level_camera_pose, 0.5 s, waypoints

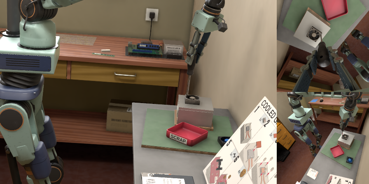R 239 434 1639, -19 97 18, -69 0 -73, 30. Base. Camera 708, 3 34 94, 100 -8 0
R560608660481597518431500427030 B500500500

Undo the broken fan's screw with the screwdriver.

R560609661474597499505501400000
